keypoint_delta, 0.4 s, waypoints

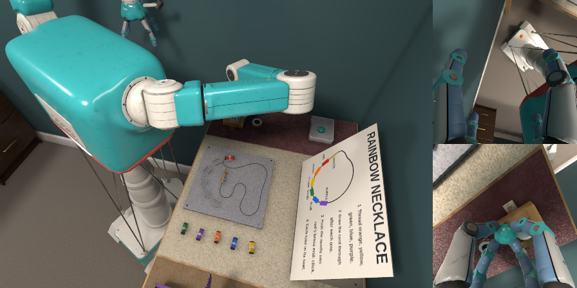R 61 768 740, 0 100 0, 10 0 100, 26, tips 0 -20 123, 20 0 123, 0 20 123, -20 0 123. L -282 498 876, 0 100 0, 77 0 -64, 126, tips 0 73 123, 73 0 123, 0 -73 123, -73 0 123. Base. Camera 841, -2 79 61, 100 3 0

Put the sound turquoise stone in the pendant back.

R490508542519501519482500484t500503499i496500498m500495498r505500498 L500500500 B500500500
